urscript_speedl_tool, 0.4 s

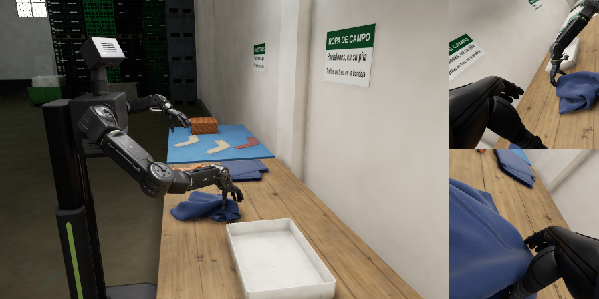R 14 618 1280, -1 100 0, 59 0 81, 81, tips 13 -10 103, 18 89 104, 3 90 105, -11 90 102, -24 88 86. L -244 348 1619, 27 94 -21, -76 34 55, 81, tips 13 10 103, 18 -89 104, 3 -90 105, -11 -90 102, -24 -88 86. Base. Camera 1470, 0 28 96, 100 1 0

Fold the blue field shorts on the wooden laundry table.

speedl(in_tool([0.001, 0.001, 0.032, 0.00, 0.00, 0.00]), a=5) # right
rq_move(0) # right
set_thumb([0.000, 0.000, 0.000]) # right
set_index([0.000, 0.000, 0.000]) # right
set_middle([0.000, 0.000, 0.000]) # right
set_ring([0.000, 0.000, 0.000]) # right
set_little([0.000, 0.000, 0.000]) # right
speedl(in_tool([0.000, 0.000, 0.000, 0.00, 0.00, 0.00]), a=5) # left
rq_move(0) # left
set_thumb([0.000, 0.000, 0.000]) # left
set_index([0.000, 0.000, 0.000]) # left
set_middle([0.000, 0.000, 0.000]) # left
set_ring([0.000, 0.000, 0.000]) # left
set_little([0.000, 0.000, 0.000]) # left
set_base([0.000, 0.000, 0.000])
